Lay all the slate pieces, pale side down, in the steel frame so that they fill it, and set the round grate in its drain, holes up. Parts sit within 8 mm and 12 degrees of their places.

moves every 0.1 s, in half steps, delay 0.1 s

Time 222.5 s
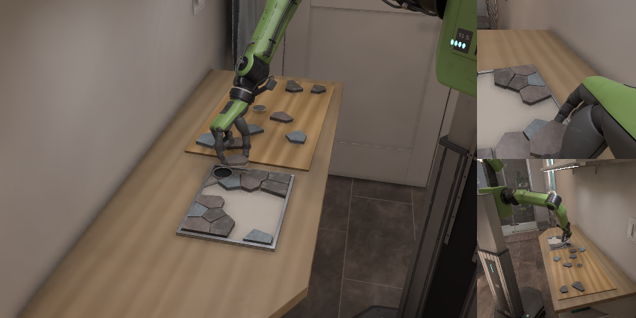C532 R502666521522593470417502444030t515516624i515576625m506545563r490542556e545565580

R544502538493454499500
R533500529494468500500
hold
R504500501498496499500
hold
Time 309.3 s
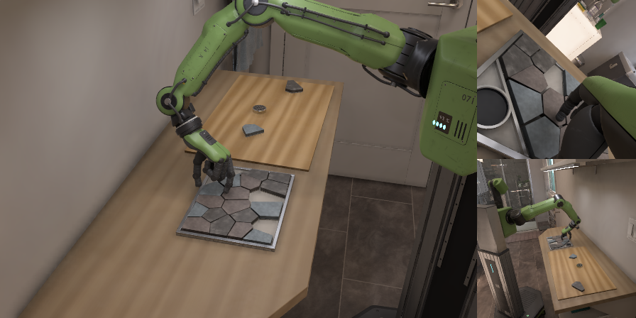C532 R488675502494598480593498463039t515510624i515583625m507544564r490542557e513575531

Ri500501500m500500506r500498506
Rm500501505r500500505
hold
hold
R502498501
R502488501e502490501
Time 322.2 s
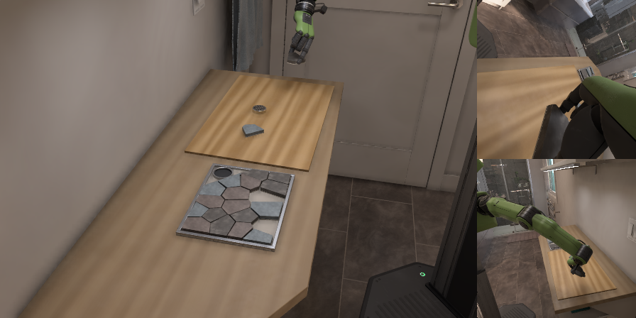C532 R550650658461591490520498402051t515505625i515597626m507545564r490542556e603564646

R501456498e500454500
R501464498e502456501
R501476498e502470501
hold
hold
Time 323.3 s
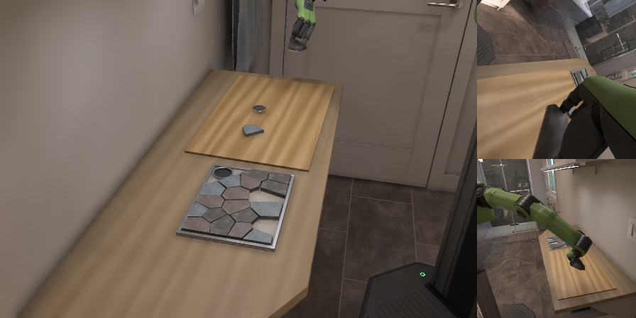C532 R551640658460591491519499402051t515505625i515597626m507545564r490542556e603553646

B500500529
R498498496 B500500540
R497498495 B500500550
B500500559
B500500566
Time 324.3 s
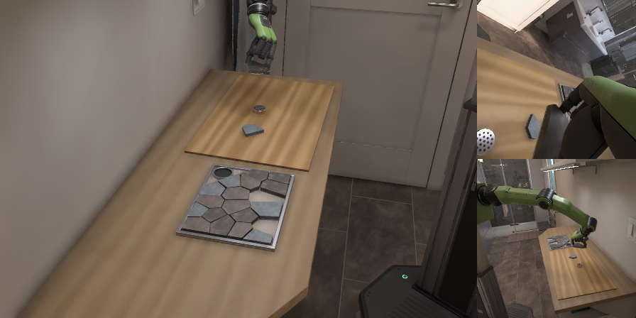C532 R514640605467591477554498416051t515505625i515597626m507545564r490542556e567553614

B500500583
B500500580
B500500576
B500500571
B500500563
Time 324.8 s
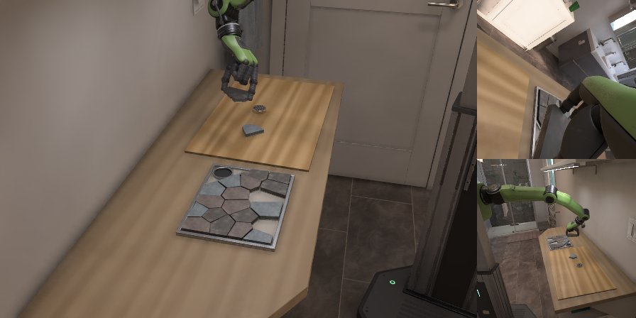C532 R501640557475591468576498435051t515505625i515597626m507545564r490542556e549553581

B500500555
R500498503 B500500545
B500500535
R502500504 B500500524
R502500504 B500500513
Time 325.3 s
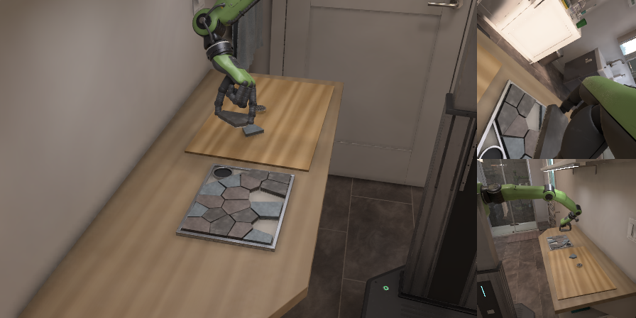C532 R500640525481591464587499450051t515505625i515597626m507545564r490542556e543553557

hold
R500498503
hold
hold
hold
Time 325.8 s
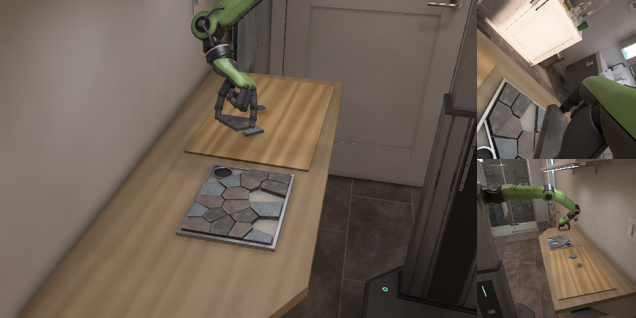C532 R500640522482591464588499452051t515505625i515597626m507545564r490542556e543553555

R498516487499516502500
R492536475500534503500
R488552461499550504500
R487558450499558504500
R489556446497564503500
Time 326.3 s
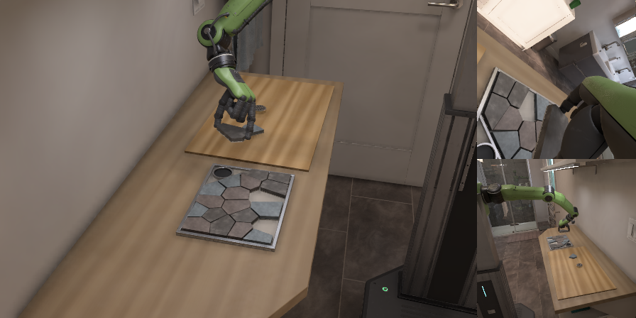C532 R499646518473591468576500435051t515505625i515597626m507545564r490542556e544555558

R490550444497566503500
R493544447496566502500
R495536451495564503500
R497530458495562503500
R500524463495562503500
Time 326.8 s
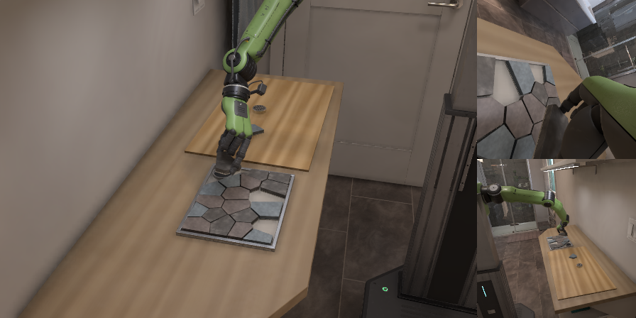C532 R496659505458590486529499404051t515505625i515597626m507545564r490542556e547563563

R504518467493562505500
R508512472493562505500
R511508478493562505500
R514504483492562503500
R519502487493562502500
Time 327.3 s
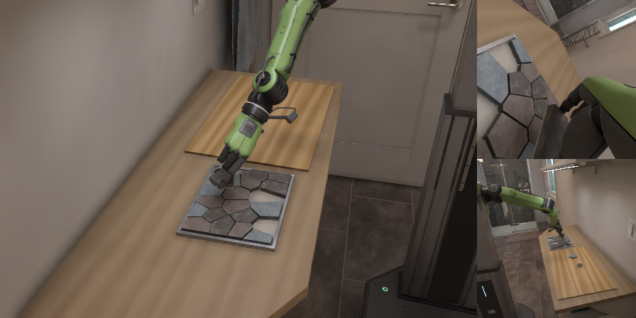C532 R497663498454588507474494404051t515505625i515597626m507545564r490542556e552574567

R523500491493564502500
R525500492494564500500
R528498495494564498500
R529496496495564496500
R531494498497566495500
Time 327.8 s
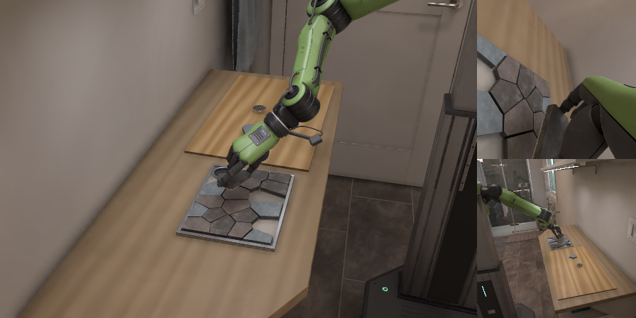C532 R504664496463590525426489433051t515505625i515597626m507545564r490542556e560590564

R534494500498566493500
R536492501499564492500
R538490501501564490500
R541488501502562491500
R540486500502554491500
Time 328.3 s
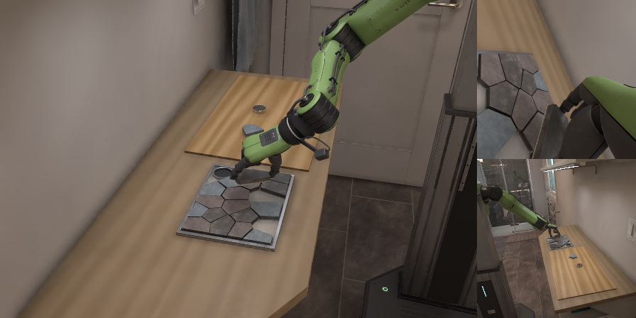C532 R514662496489592537401494486051t515505625i515597626m507545564r490542556e566604552

R533486499504542493500
R518492500504524495500
R507496501
hold
hold
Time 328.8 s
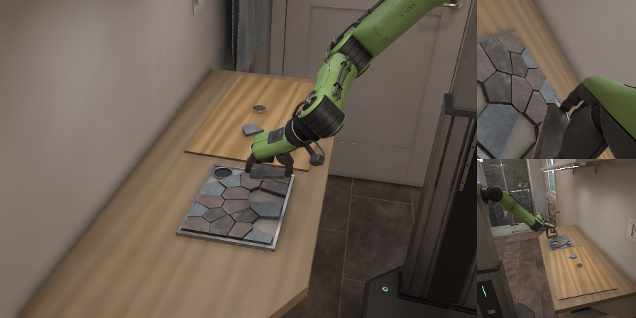C532 R521660496506591540401499517051t515505625i515597626m507545564r490542556e569609542

hold
R501498498
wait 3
R500504500
R500516500e500518500
R500534500e499536502
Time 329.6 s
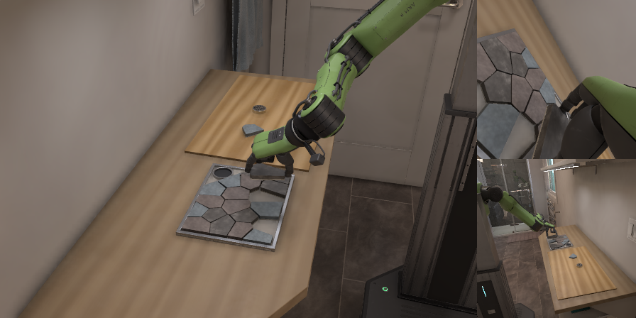C532 R521660496506591540401499516051t515505625i515597626m507545564r490542556e569609542

R501548498e500548500
R501552498e500548500
R501550498e500548500
R500538500e499542502
R500520500e499526502
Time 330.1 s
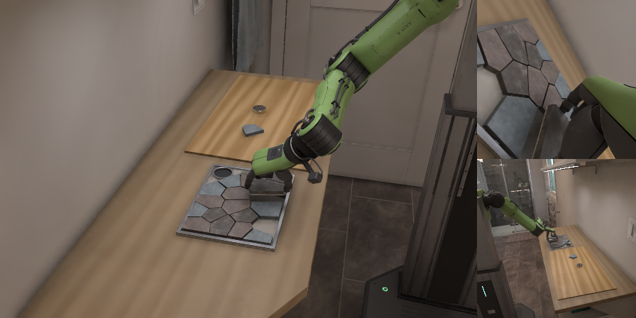C532 R521672496506591540401499516051t515505625i515597626m507545564r490542556e569620542

hold
hold
hold
hold
Rt500516499i501483502m500500499r500501499
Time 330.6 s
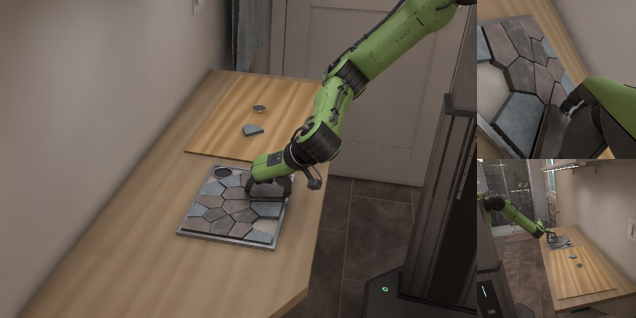C532 R521675496505591540401499516051t515505625i515597626m507545563r490542556e569623542

Rt500508500i500492501
Rt500499500i500501500m500500501r500499500
R501500498t500499500i500502500m500500501r500499501
Rt500497500i500503499
Rt500496500i500503499
Rt500490500i500503499m500499504r500499504
